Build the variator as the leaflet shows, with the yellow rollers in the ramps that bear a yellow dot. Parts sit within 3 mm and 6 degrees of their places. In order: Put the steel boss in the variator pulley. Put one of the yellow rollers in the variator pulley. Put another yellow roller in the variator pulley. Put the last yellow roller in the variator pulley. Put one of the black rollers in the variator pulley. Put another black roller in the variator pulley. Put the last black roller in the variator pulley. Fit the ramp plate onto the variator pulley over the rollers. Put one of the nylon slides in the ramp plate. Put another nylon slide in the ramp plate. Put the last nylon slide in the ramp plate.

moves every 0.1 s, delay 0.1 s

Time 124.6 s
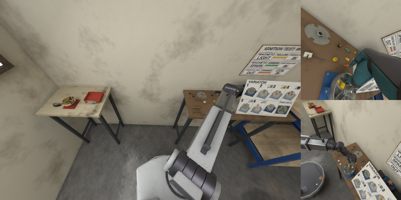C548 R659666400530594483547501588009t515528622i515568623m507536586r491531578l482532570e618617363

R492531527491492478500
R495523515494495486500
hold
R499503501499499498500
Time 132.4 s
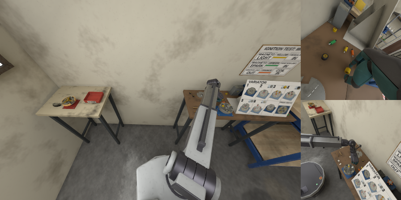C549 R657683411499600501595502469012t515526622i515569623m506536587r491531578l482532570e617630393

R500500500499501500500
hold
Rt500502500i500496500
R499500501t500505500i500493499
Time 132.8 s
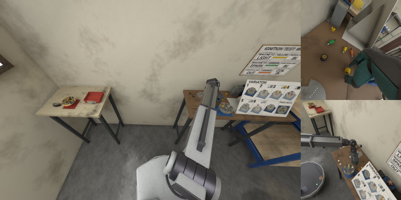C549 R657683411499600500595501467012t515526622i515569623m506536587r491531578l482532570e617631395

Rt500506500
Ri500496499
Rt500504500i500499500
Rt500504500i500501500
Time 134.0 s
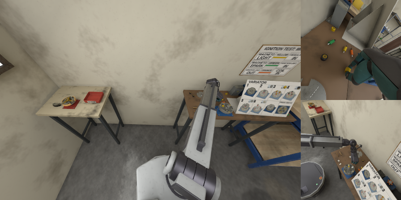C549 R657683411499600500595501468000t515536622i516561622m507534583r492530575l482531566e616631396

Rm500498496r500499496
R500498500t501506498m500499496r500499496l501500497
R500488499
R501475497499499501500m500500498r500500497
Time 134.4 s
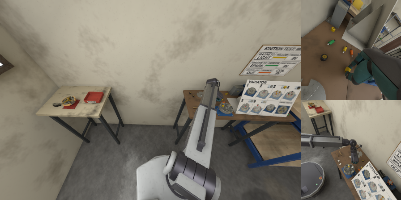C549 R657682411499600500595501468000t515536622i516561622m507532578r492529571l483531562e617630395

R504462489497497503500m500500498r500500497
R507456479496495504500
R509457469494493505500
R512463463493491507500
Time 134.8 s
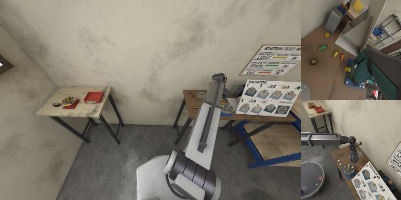C549 R659666404495600495596504473000t515536622i516561622m507533576r492529569l483531561e619617391

R514473457492490508500
R515484453491490508500
R514505457491490508500
R512523465492491508500
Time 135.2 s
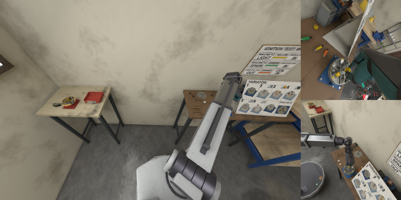C548 R665656384485597482598513487000t515536622i516561622m507533576r492529569l483531561e627605377

R506530480495495505500
R502527493497498502500
R500516499
hold
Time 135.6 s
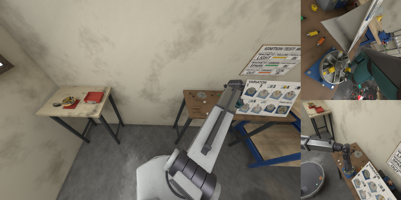C548 R667668376480595474598519492000t515536622i516561622m507533576r492529569l483531561e633615370

hold
hold
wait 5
R500503501500499501500
R500505501
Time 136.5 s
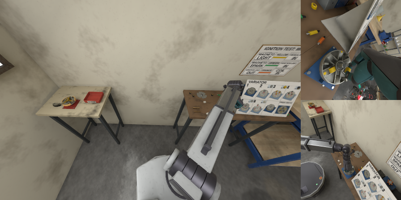C548 R667669376480594474598519493000t515536622i516561622m507533576r492529569l483531561e633615369

R500504501501499501500
R500503501
R500502501500500500500
hold
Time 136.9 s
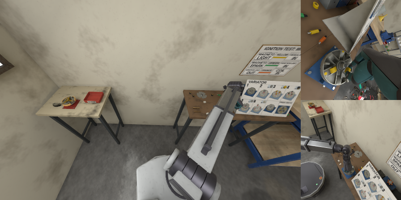C548 R667670377479595475598520494000t515536622i516561622m507533576r492529569l483531561e634616369

R500500501
R500500500500500499500
R498500501500500493500
R496501501500500488500
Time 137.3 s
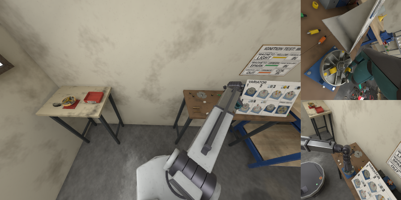C548 R668670376481595475598518494000t515536622i516561622m507533576r492529569l483531561e634617369

R495502501499500488500
R496503501499500491500
R498501501500500495500
R499500501
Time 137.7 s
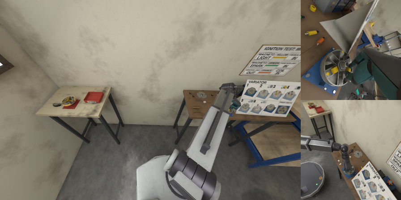C548 R667671376495597474600503493000t515536622i516561622m507533576r492529569l483531561e626620369

hold
hold
Rt501503499i500498500
Rt499500500i500499500r500500499
Rt500499500i500501500r500500499
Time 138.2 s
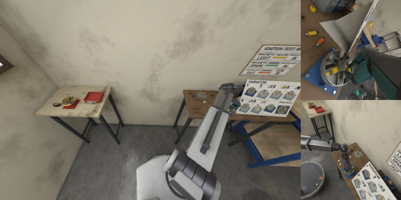C548 R667671377496597475600503494000t515535622i516561622m507533576r492529569l483531561e625620369

Rt500499500r499500500
Rt500499500i500501500r499500500
Rt500499500i500502500r500500499
Rt500495500i499505501m500500501r501500500
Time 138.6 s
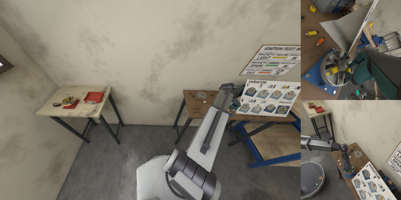C548 R667671377496597475600503494000t515533622i516562622m507533576r491529570l483531561e625620369

Rt500494500i499505501m500502505r500501503l500500502
Rm500502508r500501506
Rm500501503r499502506l500500505
Rm499502506r499501505l499501507
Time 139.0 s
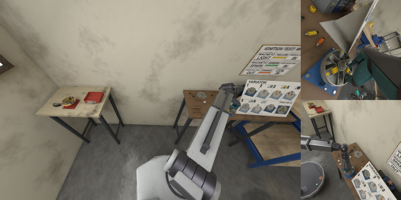C548 R667671377496597475600503494008t515528622i515567623m507534582r492530575l483531564e625620369

Rl499502507
Rl499502504
Rm500501502l500501502
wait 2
R500486506498495498500
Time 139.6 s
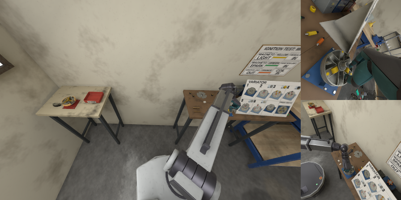C548 R667671377496597475600503494009t515528622i515567623m506536587r491531578l482532570e625620369

R500473514496488496500
R502475529493478493500
R506486542490468490500
R512498550488464488500
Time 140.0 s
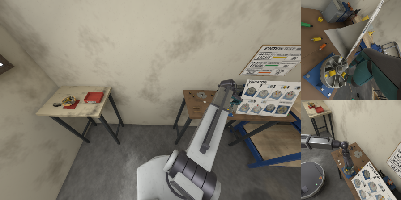C548 R668662385510594468598496518009t515528622i515567623m506536587r491531578l482532570e620616374

R516507553488463487500
R521514554489462488500
R525517554489462488500
R529520553489462488500
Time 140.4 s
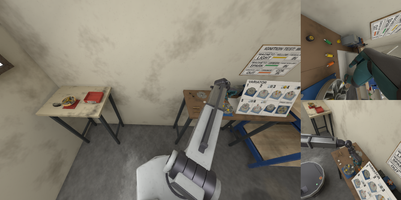C549 R676664404540585465577489562009t515528622i515567623m506536587r491531578l482532570e621622382

R532521551490462488500
R534523548490462488500
R534523543490464488500
R527519531493471491500
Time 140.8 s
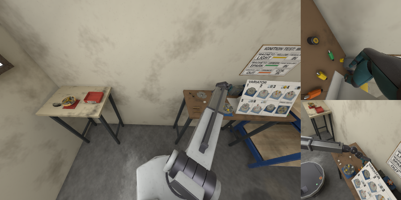C549 R692674429571569486524495597009t515528622i515567623m506536587r491531578l482532570e639637390

R519513518496479493500
R509507508498488496500
R503503503
hold
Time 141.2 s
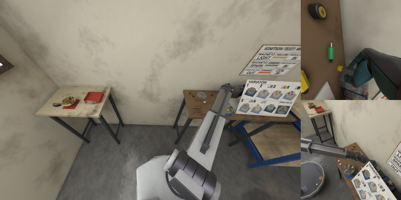C549 R699678437579562501498501600009t515528622i515567623m506536587r491531578l482532570e646640390

hold
R499500500
hold
hold
R499509500500499500500
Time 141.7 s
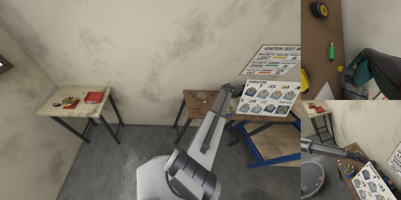C549 R699678437579562502498500600009t515528622i515567623m506536587r491531578l482532570e646641390

R499517499
R499516499
R499511500
hold
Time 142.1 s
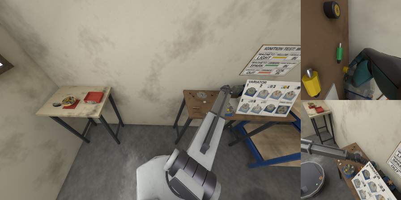C549 R699684437579562502497500600009t515528622i515567623m506536587r491531578l482532570e646646390

hold
hold
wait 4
Rt500504500i500496500
Rt500505500i501494499
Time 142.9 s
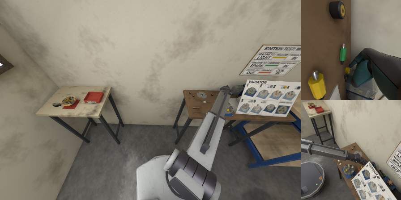C549 R699684437579562502497500600009t515528622i515567623m506536587r491531578l482532570e646646390

Rt500505500
Rt500502499i500498500
Rt500505498i500496499m500499496r501499497l501499498
Rm500498496r501499496l501499496
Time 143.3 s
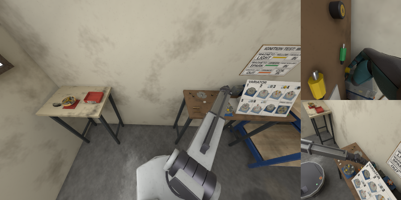C549 R699684437579562502497500600003t515532622i516563622m506536587r491531578l482532570e646646390

Rt501503499m500498496l502499496
Rm500498496r500499496l501499496
Rm501498496r500499496l501500497
Rm501499496r500499496l501500497
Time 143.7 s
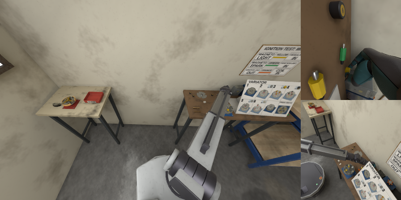C549 R699684437579562502497500600001t515532621i516562622m506534581r492530574l483531565e646646390

Rt500504499m500499496r500499496
R495492498500501505500
R488480495501502513500
R478474489502504523500m500500498r500500498l500500499
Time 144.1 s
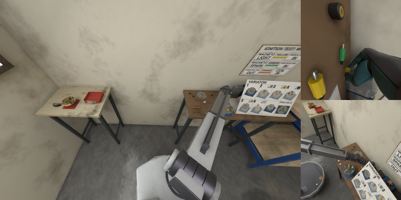C549 R697682436575566502498500600000t515532621i516562622m507533577r492529570l483531562e646641389

R468478483503506533500
R461485480504507539500
R459492478504507541500r500501498
R460498478504508542500
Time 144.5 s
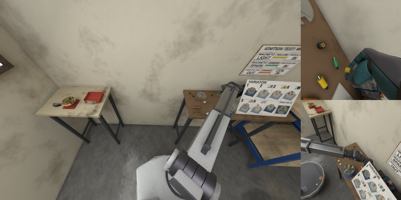C549 R682675429536593501508496600000t515532621i516562622m507533576r492529569l483531561e649626381

R461505479504508542500
R467512481504507538500
R476520486503505533500
R486522492502504523500
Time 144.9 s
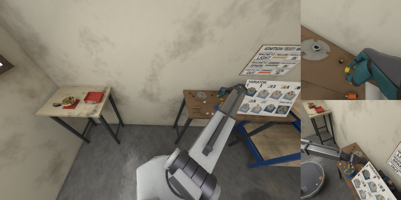C548 R666677421487599505519498598000t515532621i516562622m507533576r492529569l483531561e653627373

R495515497501502511500
R499508499
hold
hold
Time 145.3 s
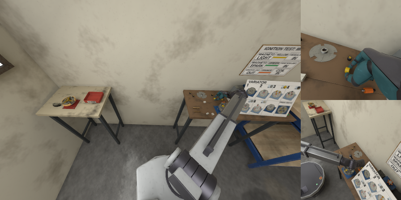C549 R662684418467594508523500597000t515532621i516562622m507533576r492529569l483531561e657635370

hold
Rt500502500i500498500
Rt499500500i500499500r500500501
Rt500499500i500501500r500500499
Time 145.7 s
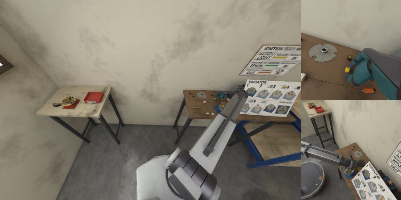C548 R662684418466594508523500597000t515532622i516562622m507533576r492529569l483531561e657635371

Rr500500499
Rt500499500i500501500r500500499
Rt500499500i500502500
hold
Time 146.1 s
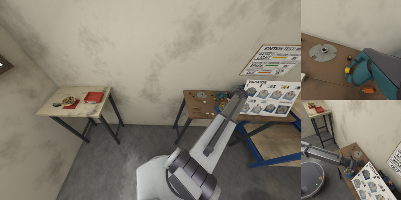C548 R662684418466594508523500597002t515531622i516563622m507533576r492529569l483531561e657635371

Rt501498500i500502500m500500502r500500501l500500502
Rt500496500i499504500m500501503r499500503l500500504
Rt500496500i499504501m500501503l500500505
Rm500501503r499501503l500500505
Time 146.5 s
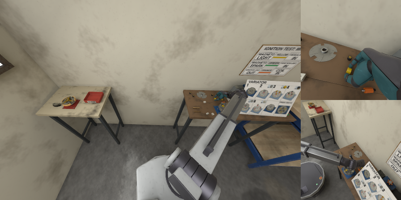C548 R662684418466594508523500597008t515527622i515567622m507534578r492529572l483531564e657635371

Rm500501503r500501503l500500504
Ri500501500m500501503r500501503l500500504
Rm500501503r500501503l500501502
Rm500501503r500501503l500501502
R499500501499506499500m499502505l500501502
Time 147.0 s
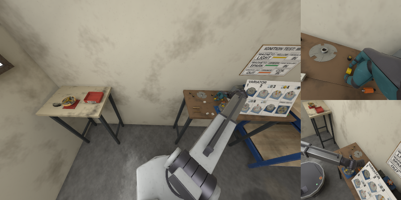C548 R662684418466594508523500597010t515526622i515569623m507535582r492531576l482531568e657635371

R499499501496518498500l500501502
R498497500494528496500m500501503l500501502
R498497500492535495500
R498497501491538494500
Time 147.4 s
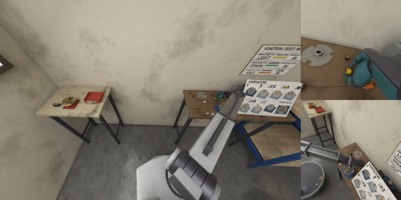C548 R662683418472596511551505586011t515526622i515569623m506536587r492532578l482532570e645632371

R498498502491539494500
R498499502491539494500
R498500502491539493500
R498500502491539493500
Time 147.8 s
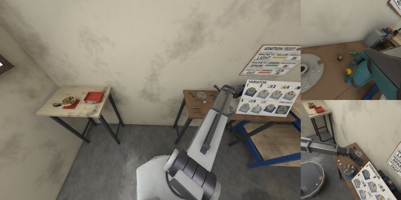C548 R662683418484598510586509550011t515526622i515569623m507536587r492532578l482532570e632630378

R498500502491539494500
R498500502492535494500
R499500502493528495500
R499500501495519497500
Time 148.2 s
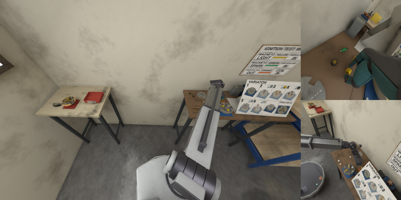C549 R662683419497600503600503491011t515526622i515569623m507536587r492532578l482532570e622631397

R499500501497509499500
hold
hold
R500500500
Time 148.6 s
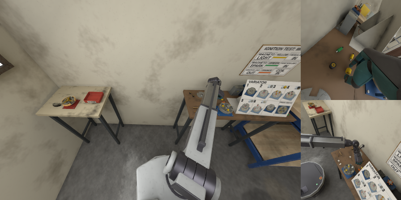C549 R662683419499600500598501479011t515526622i515569623m507536587r492532578l482532570e621631400

hold
R500501500
R500501500
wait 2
Rt500501500i500496499
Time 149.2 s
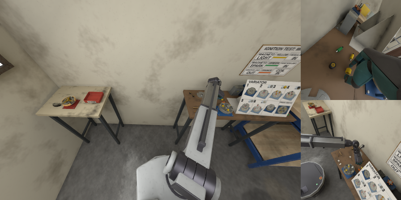C549 R662684418499600500598501479011t515526622i515569623m507536587r492532578l482532570e621631400

Rt500505500i501493499
Rt500508500i500495499
Rt500504500i500496500
Rt500504500i500496499
Rt500503500
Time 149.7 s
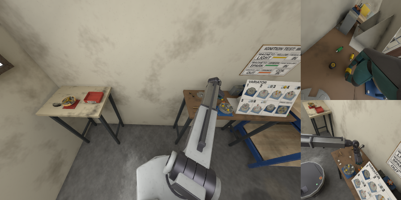C549 R662684418499600500598501479002t515532622i516563622m507536587r492532578l482532570e621631400

Rt500504500i500501500
Rt500499500i499507501
Rt501503499i500503501m500499499r500499498l501500499
Rt501505498i500499500m500498496r500499496l501499497
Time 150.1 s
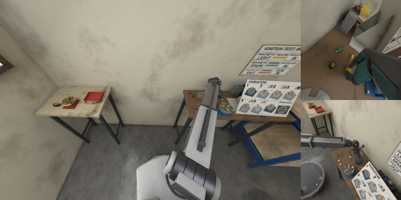C549 R662684418499600500598501479001t515534622i515565622m507536587r492532578l482532570e621631400

Rl501499496
Rt500499501i500502500m500501501r499500501l500501502
Rt500499500i500501500l500501503
Rt500503499i500497499m500500499r500500499l500500501
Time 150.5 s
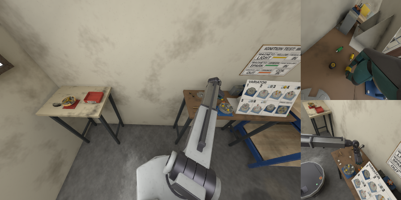C549 R662684418499600500598501479000t515536621i516565622m507535585r491531577l482532568e621631400

Rm500498496r500499496l501499497
hold
Ri500498500m500498496r500499496l502500496
Rm500499496r500499496l501500497
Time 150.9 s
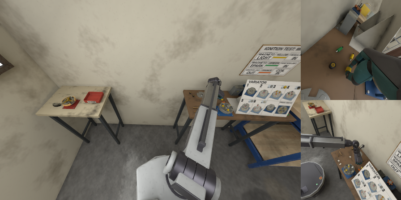C549 R662684418499600500598501479000t516537621i516563622m507534582r491530575l482531567e621631400

Rm500499496r500499496l501500497
Rm500499496r500499496l501500497
Rm500500497r500500496
R501494498500501500500
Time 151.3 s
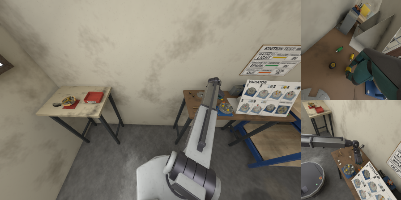C549 R662684418499600500598501479000t516537621i516564622m507533577r492529570l483531562e621631400

R502482494501504500500r500500497
R504472483504511499500m500500499
R508467468507522499500
R512468458510530499500
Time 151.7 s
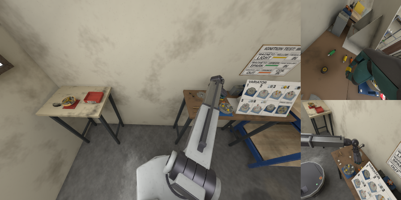C549 R665673411500600506593502462000t516537621i516564622m507533576r492529569l483531561e623622394

R513474454512534499500
R512482455512535498500
R511491458511534499500
R509500466509529499500
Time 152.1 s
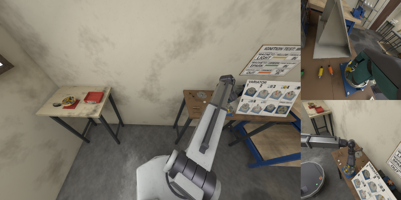C548 R670665395508598520568510427000t516537621i516564622m507533576r492529569l483531561e628615384

R506511479506521499500
R503514490503513500500
R501507497501506500500
hold
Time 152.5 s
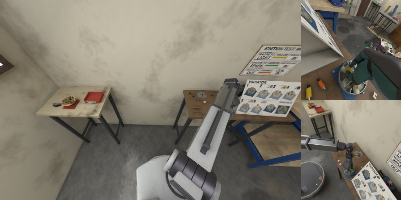C548 R672669386515595526545516412000t516537621i516564622m507533576r492529569l483531561e633617377

R499500501
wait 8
R499499502
hold
R499500501
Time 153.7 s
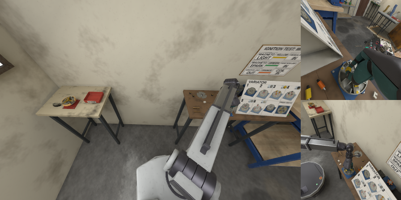C548 R672669387515596525545516412000t516537621i516564622m507533576r492529569l483531561e633617378

hold
Ri500497500
hold
R499502501499499499500
R499504501498498498500t500504499i500495499
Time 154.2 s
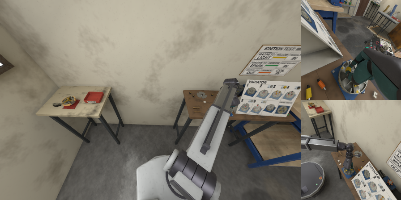C548 R672669387515596525546516412000t516537621i516564622m507533575r492529569l483531561e632618378

R499504500498499499500
hold
R500501500t501505499i501496499
hold
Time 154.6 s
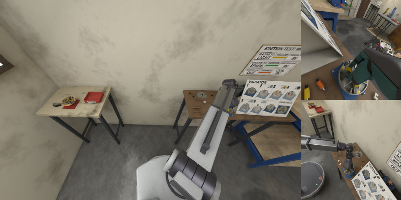C548 R672670386516596524547514413000t515537621i516563622m507533575r492529569l483531561e632619378

R500500500
R500500500499500499500
R499501502494500496500
R497502504489500494500
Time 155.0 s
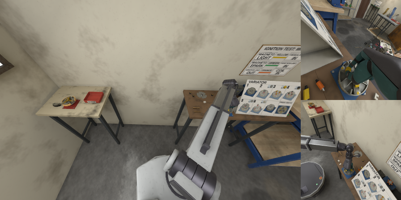C548 R672670386517596522547512413000t516538621i516563622m507533575r492529569l483531561e631620380

R498502504489500494500
R498502503492500496500
hold
hold
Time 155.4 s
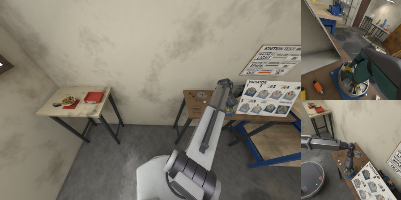C549 R672671387524597509548497412000t516538621i516563622m507533575r492529569l483531561e628624385

R500500501
hold
Rt500503499i500497500
Rt500501500i500499500r500500499
Rt500499500i500500499r500500499l499500500
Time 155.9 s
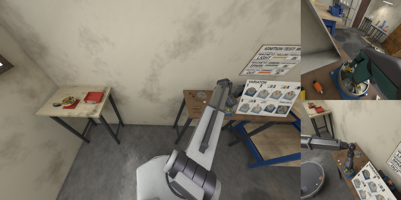C549 R672671387524597509547496412000t516538621i516563622m507533575r492529569l483531561e628624385

Ri500501500r499500500l499500500
Rt500499500r499500500l501500500
Rt500499500i500501500r500500501l501500500
Ri500501500r501500500
